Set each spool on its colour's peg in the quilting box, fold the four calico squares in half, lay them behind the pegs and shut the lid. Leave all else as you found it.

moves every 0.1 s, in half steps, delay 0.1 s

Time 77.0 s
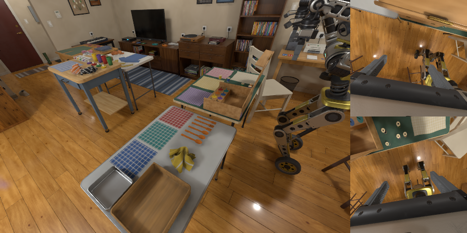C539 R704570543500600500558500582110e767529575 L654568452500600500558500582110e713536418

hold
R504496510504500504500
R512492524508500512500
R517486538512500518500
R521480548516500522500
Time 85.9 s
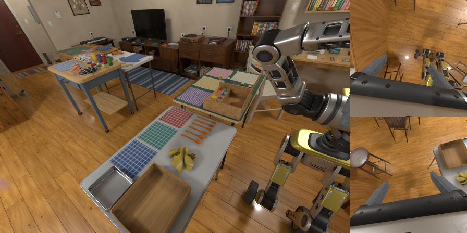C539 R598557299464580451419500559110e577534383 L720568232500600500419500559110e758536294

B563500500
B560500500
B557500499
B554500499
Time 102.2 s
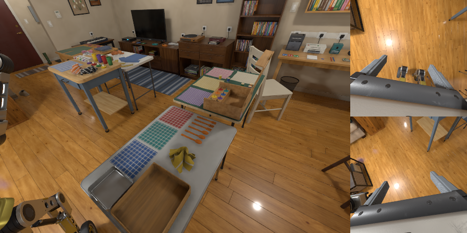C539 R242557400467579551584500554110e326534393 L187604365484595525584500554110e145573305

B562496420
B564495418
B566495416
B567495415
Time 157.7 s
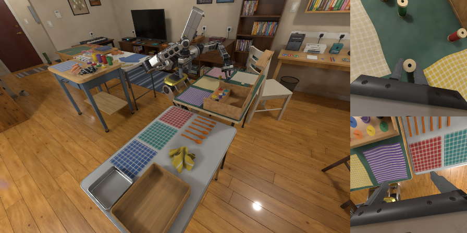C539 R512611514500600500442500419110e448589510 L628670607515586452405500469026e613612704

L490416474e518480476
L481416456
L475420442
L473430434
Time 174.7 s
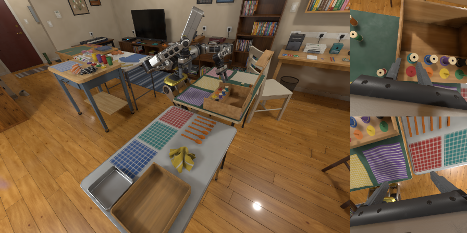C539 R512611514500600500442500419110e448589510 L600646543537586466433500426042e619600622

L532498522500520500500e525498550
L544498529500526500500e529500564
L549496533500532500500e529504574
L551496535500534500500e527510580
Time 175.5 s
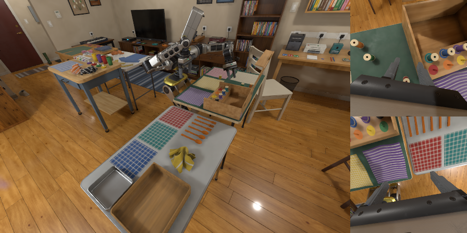C539 R512611514500600500442500419110e448589510 L619645556521586454409500459046e628602648

L555516537500528500500
L561528543500522500500
L567540549500514500500
L569548549500510500500
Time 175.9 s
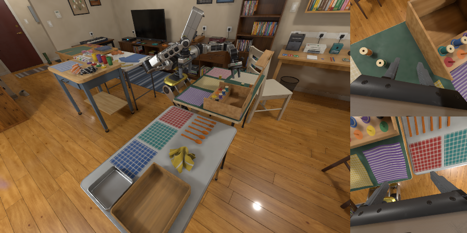C539 R512611514500600500442500419110e448589510 L631649564512586451403500476046e629606661

L567552547500510500500
L565552545502510500500
L561552541502510500500
L550550527500508500500e496510518
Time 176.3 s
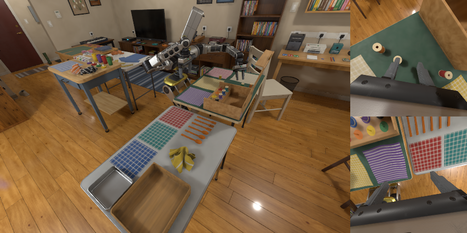C539 R512611514500600500442500419110e448589510 L645660574508587451401500483046e628612672

L534548511e498512504
L520546492500502498500e500518488
L508546480e502522474
L504540478e502516474
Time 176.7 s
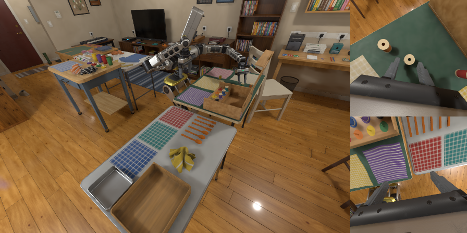C539 R512611514500600500442500419110e448589510 L652670575507586450401500487046e627615672

L500530482
L500516490
hold
hold
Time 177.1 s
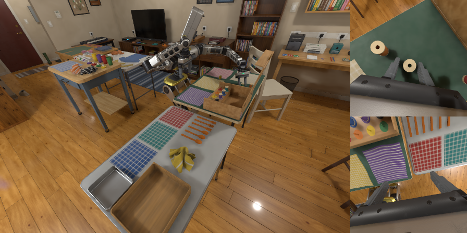C539 R512611514500600500442500419110e448589510 L652675572507586450401500487046e627618668

L500500500500500500460
L500500500500500500460
L500500500500500500465
hold
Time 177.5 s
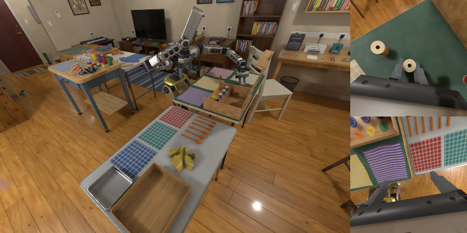C539 R512611514500600500442500419110e448589510 L652676572507586450401500487027e627618668

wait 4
L500480500
L500458500
L496436498
L492424494
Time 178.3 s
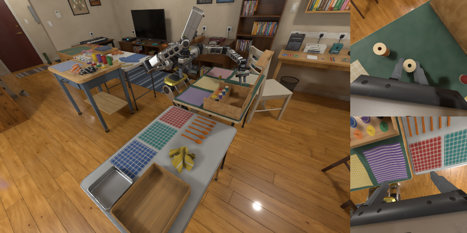C539 R512611514500600500442500419110e448589510 L652671572507586450401501487027e628616668

L480414482
L466412471e504462480
L453418463e504460472
L445428457e503464462
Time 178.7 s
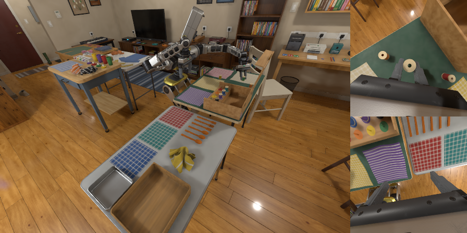C539 R512611514500600500442500419110e448589510 L648654569507586450401500486027e628610667

L435450447e501472454
L427468441500498500500
L421484437
L421494435500498500500
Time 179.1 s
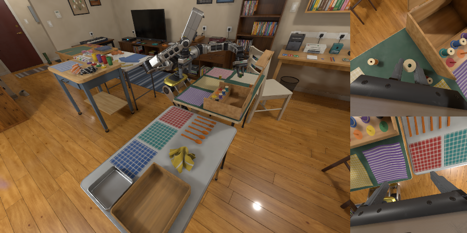C539 R512611514500600500442500419110e449590510 L634643558508587451401501486027e629603657

L421502437500498502500
L421502437498498502500
L419500437498498500500
L419500435500496500500e475484420
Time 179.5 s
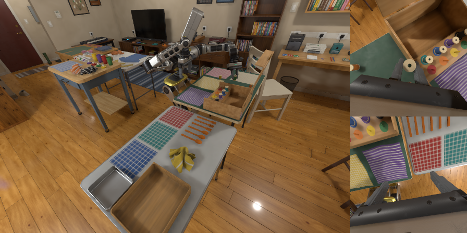C539 R512611514500600500442500419110e449590510 L617642545508587451401500484027e627602642

L419500435
L419500435498498500500
L421502437500498500500
L421500437500498500500
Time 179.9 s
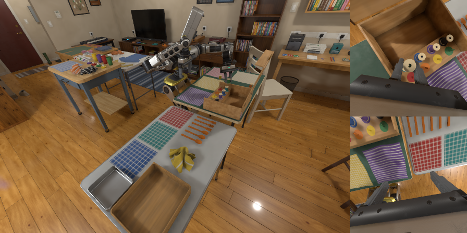C539 R512611514500600500442500419110e448589510 L600642531509587451402500482027e620600625

L419498437498498500500e445490423
L419500437498498500500e441490429
L421500437498498500500
L423500437500498500500
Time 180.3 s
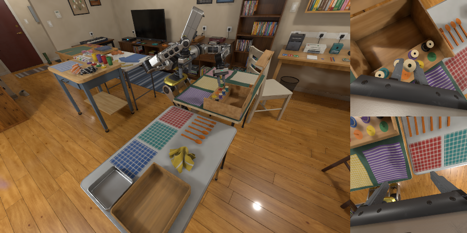C539 R512611514500600500442500419110e448589510 L583642517510587451402500480027e609598609

L429502443500498500500
L437510451498498500500
L453524461498498500500
L466534471
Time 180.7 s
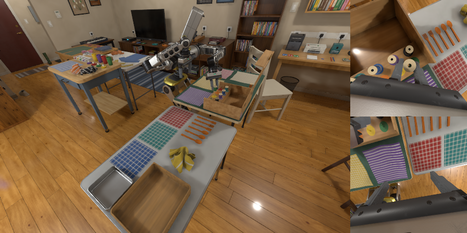C539 R512611514500600500442500419110e448589510 L568643505511587451402500479027e594599596

L478538482
L486536490
L494522496
L498508498
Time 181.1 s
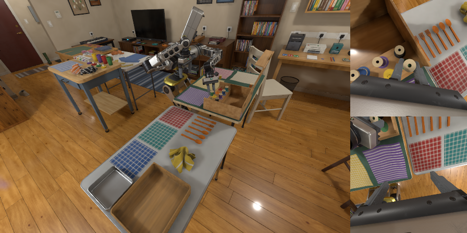C539 R512611514500600500442500419110e448589510 L562651500511586451402500478027e588604592

L500500500
hold
hold
L500504502e502494502
L500508502
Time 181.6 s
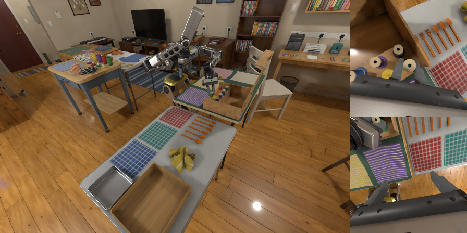C539 R512611514500600500442500419110e448589510 L562652500511586451402500478027e587604592

L502510502
L502512502
L500512500
L500512500
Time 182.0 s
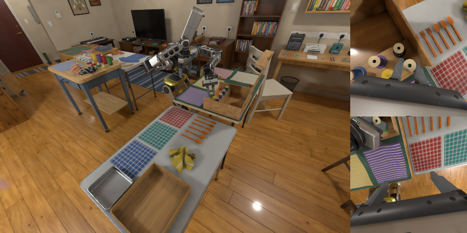C539 R512611514500600500442500419110e448589510 L562654501511586451402500478027e588604592

L500512500
L500512500
L500512500
L500512500
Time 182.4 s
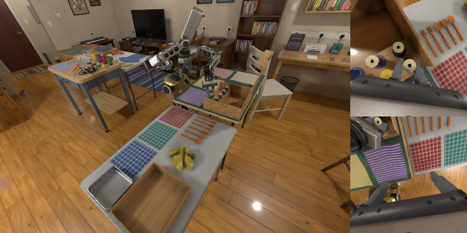C539 R512611514500600500442500419110e448589510 L562657500511586451402500478027e588606592

L500512500
L500512500
L500512500
L500512500
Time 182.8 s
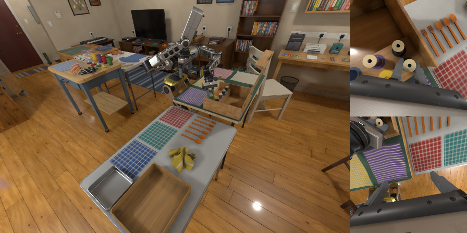C539 R512611514500600500442500419110e448589510 L562659500511586451402500478027e588607592

L500512500
L500510500
L500506500
L500504500
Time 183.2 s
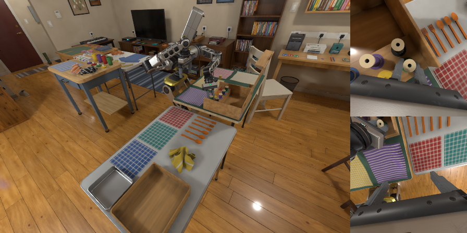C539 R512611514500600500442500419110e448589510 L562661500511586451402500478027e588608592

hold
hold
L500500500
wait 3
L500500500500500500510
hold
hold
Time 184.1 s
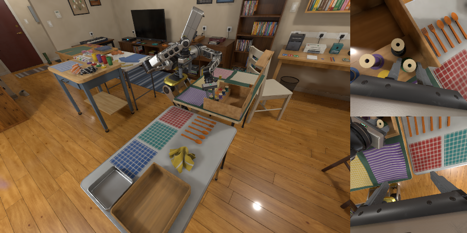C539 R512611514500600500442500419110e448589510 L562661500511586451402500478037e588608592

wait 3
L500496502
L498484510
L498470518
L496460526
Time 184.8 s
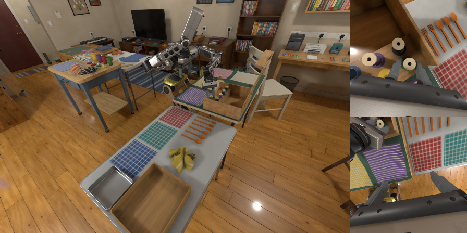C539 R512611514500600500442500419110e448589510 L562659502511586451402500478037e589608593

L498454530
L504446532
L508448532
L506468520
